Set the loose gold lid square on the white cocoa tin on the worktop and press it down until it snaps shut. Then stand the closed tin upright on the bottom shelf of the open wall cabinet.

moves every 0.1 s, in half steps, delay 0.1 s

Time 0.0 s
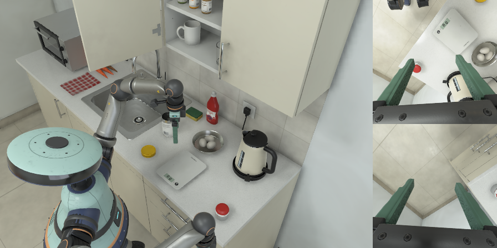C543 R511783379499600499501501600080e453735342 L487745495500600500502500600080e430712530

hold
L497514503500498500500e502510515
L491536510500494500500e503524539
L485562521500488500500e504542562
L479584527500484500500e505558575
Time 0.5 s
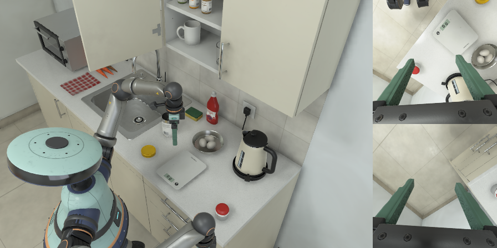C543 R511783379499600500501501600080e453735342 L486750497500600500498500600080e431714533

L477594528500482500500e504566576
L475594528500482500500e497564566
L474594530500482500500e490564560
L474594532500480500500e486564554
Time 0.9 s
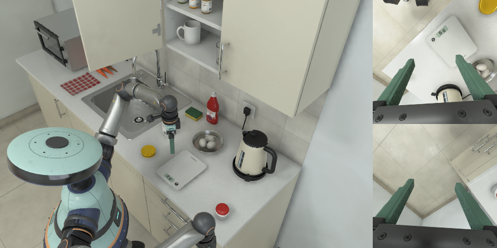C543 R511784379499600499501501600080e453735341 L481771503501600500485500599080e431728549

L471592533499480502500e484570552
L466590538499480502500e476576551
L461582545500480500500
L458578550500480500500
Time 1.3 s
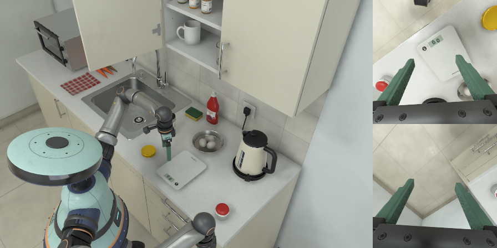C543 R512783379499600500501500600080e453735342 L473793512501600500468500595080e424748564

L455572553500478500500
L449568558502476501500
L445562563501478502500
L442556568499478502500e422612510
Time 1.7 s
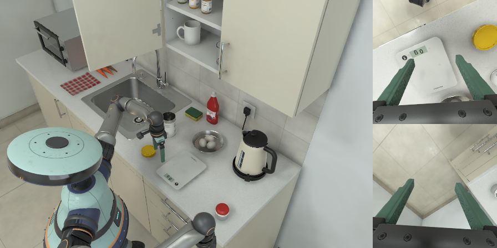C543 R512783379499600500501500600080e453735342 L463807523501600500454500589080e415763570

L441548570499478502500e409598497
L436542574501476502500e400578486
L439536571502478501500e398552477
L439534571502480501500e396530471
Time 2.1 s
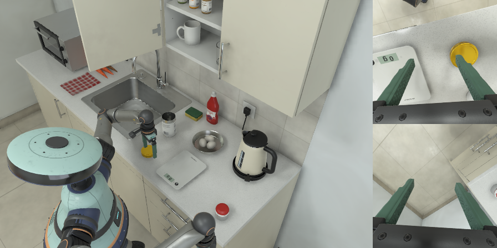C543 R511784379499600499501501600080e453735342 L449818540501600499438501578080e389788568

L447528563502482501500e411510471
L461520547502486501500e441496476
L479512527e467494486
L492506512
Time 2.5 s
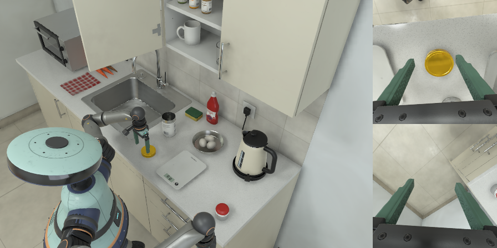C543 R511783379499600499501501600080e453735342 L440823551500600500430500572080e376789563

hold
hold
hold
L501500498499498502500
L500504500
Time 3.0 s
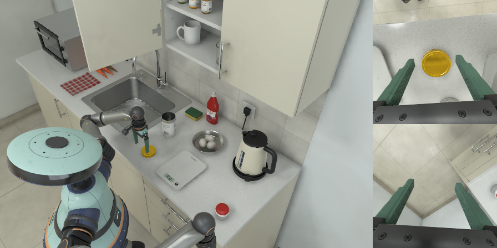C543 R511783379499600499501501600080e453735341 L440823551500600500430500572080e374789562

L501522502500500500500e486486498
L503542505e478476496
L505552506e484470497
L505554506e486476498
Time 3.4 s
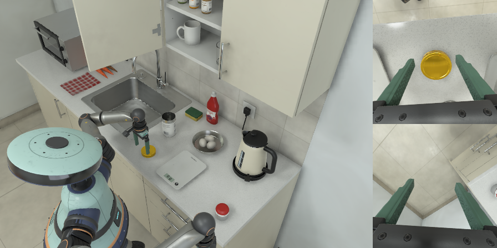C543 R511784379499600499501501600080e453735342 L440828552500600500430500571080e372786562

L505548506e496488499
L506536506e502500501
L510520509e510500503
L511506512
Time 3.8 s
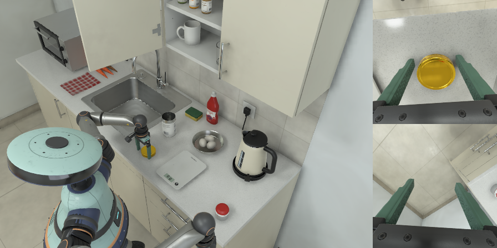C543 R511783379499600499501501600080e453735342 L442838553500600500430500571080e371783562

hold
hold
L500500500502500501495
hold
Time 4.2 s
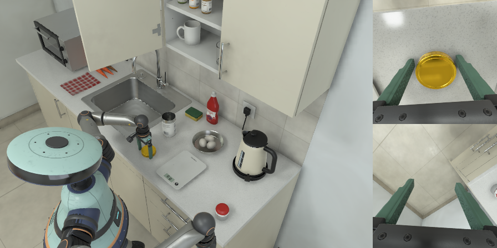C543 R511783379499600499501501600080e453735341 L443839555500600500430500571080e372783562

hold
L500500500
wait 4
L501474502
L503444505501500498500
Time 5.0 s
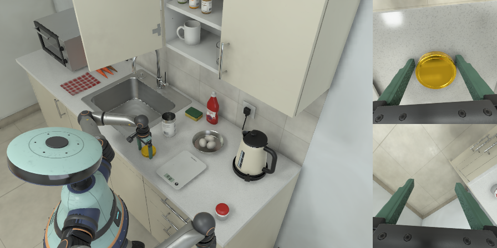C543 R511783379499600499501501600080e453735341 L443839554500600500430500571079e372783563

L509418511503500497500e506482508
L515404519506500494500e514462510
L519398527506500494500e517452512
L522396532509500492500e521452513
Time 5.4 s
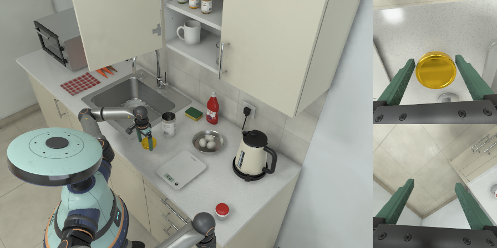C543 R511784379499600499501501600080e453736342 L445822557503600503430500571079e374779564

Re500498500 L529404542511500491500e524454509
L538416555511500491500e531456509
L549434571511500491500e535456509
L559452583512500489500e536458507
